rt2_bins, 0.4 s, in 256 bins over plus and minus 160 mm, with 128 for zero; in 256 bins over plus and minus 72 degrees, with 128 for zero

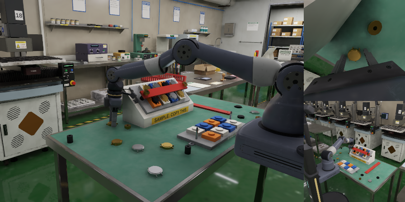R 706 249 14, 4 8 -100, -88 47 0, 57. Base. Camera -129 871 404, 66 -70 -27, -72 -69 3

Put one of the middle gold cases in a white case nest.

0 128 128 128 128 128 127 187 128 128 128
